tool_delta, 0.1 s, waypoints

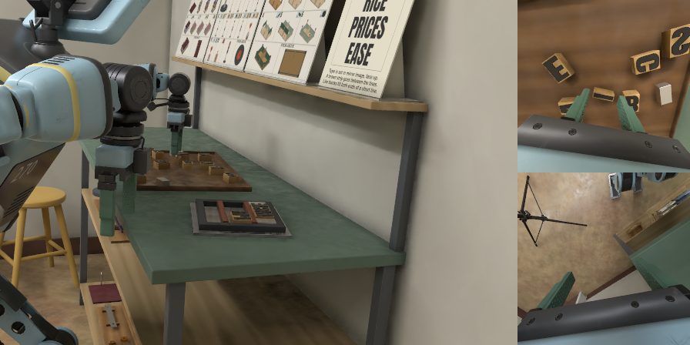R -202 292 904, 0 100 0, 5 0 100, 110. L -237 356 1854, 0 100 1, 5 -1 100, 50. Base. Camera 410, 2 22 98, 100 -8 0

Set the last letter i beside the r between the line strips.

R499501500 L498501506 B500500500
